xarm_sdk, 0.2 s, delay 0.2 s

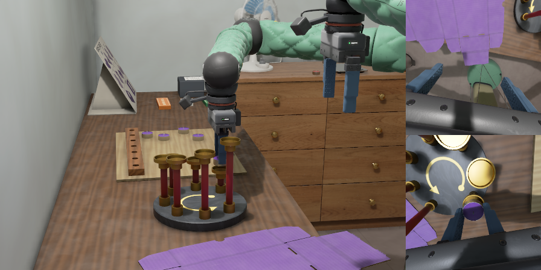R 698 -7 117, 0 0 -100, 7 -100 0, 36. L 517 294 324, 0 0 -100, 0 -100 0, 110. Base. Camera 843 1270 548, -8 -96 -28, -100 8 0
right.set_servo_cartesian([697.9, -6.8, 117.5, 179.8, 0.1, 4.2])
right.set_gripper_position(281)
left.set_servo_cartesian([517.4, 293.6, 324.1, -180.0, 0.1, 0.1])
left.set_gripper_position(850)
base.move(0.0, 0.0, 0.0)

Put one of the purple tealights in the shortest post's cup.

right.set_servo_cartesian([697.6, -6.8, 107.2, 179.8, 0.1, 4.2])
right.set_gripper_position(220)
left.set_servo_cartesian([517.4, 293.2, 324.2, -180.0, 0.1, 0.1])
